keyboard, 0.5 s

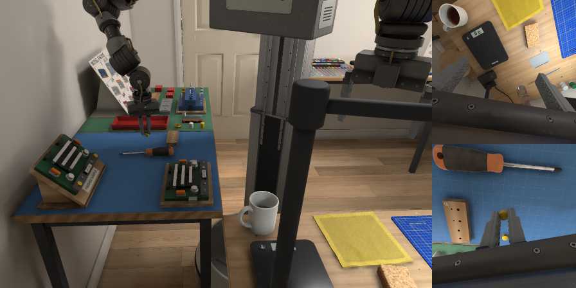R -264 523 1085, 0 100 0, -93 0 -37, 14. L 298 227 524, 0 100 0, 81 0 -59, 110. Camera 590, 1 47 88, 100 -2 0

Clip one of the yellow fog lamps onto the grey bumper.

R> d77 s106 q4 x13
